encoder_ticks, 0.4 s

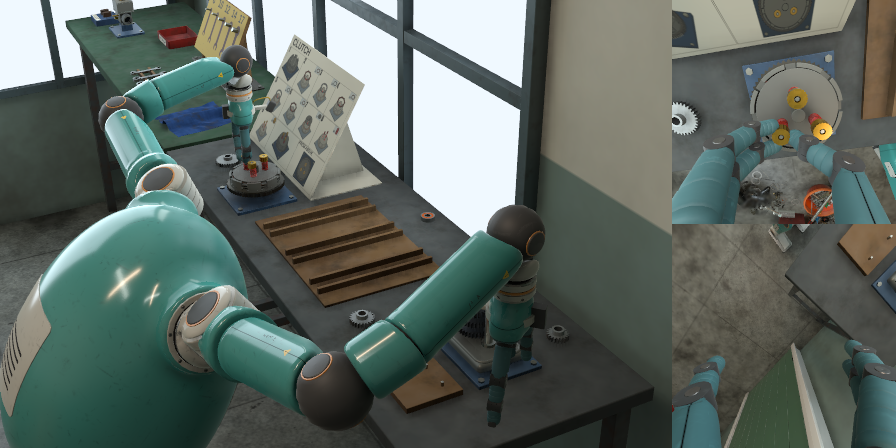R joints 156 108 -98 93 107 -113 -31, 429 -475 225, 1 1 -100, 65 76 1, 126, tips 0 -75 146, 12 74 147, -12 74 147. L joints 140 129 -102 88 -83 100 -109, 338 644 102, 0 0 -100, -10 -99 0, 7, tips 0 12 145, 12 -14 146, -12 -9 145. Torso joints 329. Base. Camera -112 -1412 1070, 27 83 -49, 94 -33 -4
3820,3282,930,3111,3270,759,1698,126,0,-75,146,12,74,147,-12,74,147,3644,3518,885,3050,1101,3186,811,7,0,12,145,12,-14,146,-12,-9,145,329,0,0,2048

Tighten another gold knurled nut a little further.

3820,3281,930,3110,3270,759,1698,126,0,-75,146,12,74,147,-12,74,147,3630,3512,893,3044,1107,3184,643,0,0,-11,133,12,5,138,-12,4,139,328,0,0,2048
